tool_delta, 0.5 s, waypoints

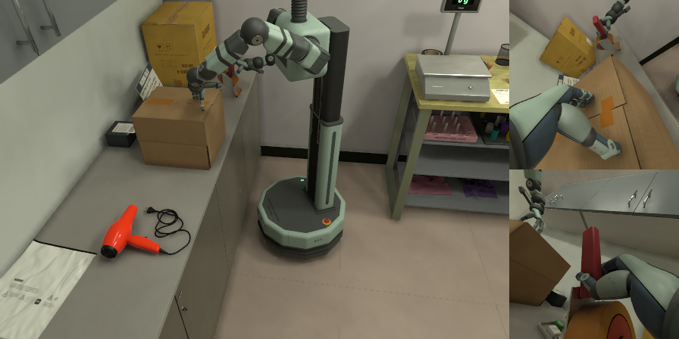R -170 912 1868, -64 43 -64, -44 -89 -16, 0, tips 36 38 98, 15 55 105, 4 42 105, -10 39 99. L -264 832 1440, -1 100 3, 25 3 -97, 81, tips 13 9 102, 18 -89 104, 4 -90 105, -11 -90 102. Base. Camera 1895, -3 64 76, 100 4 0

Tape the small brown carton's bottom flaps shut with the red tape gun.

R498486555543493491501t485535469i501469484m500496498 L499501507501501500500t497497500i500500500m501501501r500500500 B500500500
